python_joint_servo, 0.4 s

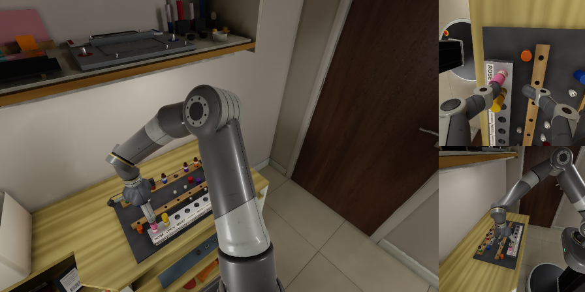R joints 23 41 45 107 -49 66 15, 531 103 116, -16 -1 -99, 99 7 -16, 35, tips 0 -31 174, 30 124 157, 0 28 178, -30 125 157. Torso joints 763. Base. Camera 8 109 842, 64 -42 -64, -56 -83 0
arm.servo_j([0.409, 0.711, 0.790, 1.861, -0.863, 1.156, 0.265])
arm.gripper.move(0.035)
arm.move_thumb(0.000, -0.031, 0.174)
arm.move_index(0.030, 0.124, 0.157)
arm.move_middle(0.000, 0.028, 0.178)
arm.move_ring(-0.030, 0.125, 0.157)
torso.move(0.763)
base.move(0.000, 0.000, 0.000)

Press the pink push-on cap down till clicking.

arm.servo_j([0.402, 0.725, 0.774, 1.885, -0.876, 1.093, 0.309])
arm.gripper.move(0.034)
arm.move_thumb(0.000, -0.030, 0.177)
arm.move_middle(0.000, 0.027, 0.178)
torso.move(0.761)
